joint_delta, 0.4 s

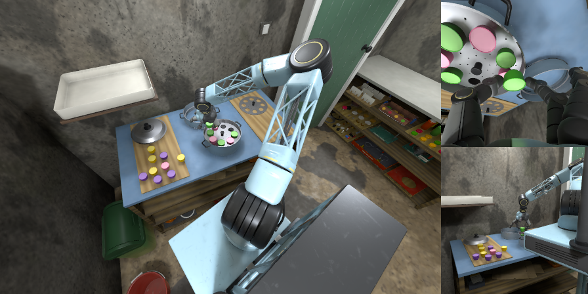R joints 70 62 67 119 -98 58 26, 658 -259 148, 25 -25 -94, 88 46 12, 42, tips 0 -34 175, 30 111 167, 0 31 178, -30 111 168. Torso joints 552. Camera -1 158 925, 48 -37 -80, -61 -79 0

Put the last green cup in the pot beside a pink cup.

R553507477467498486485485t500502500m500496499r500500500
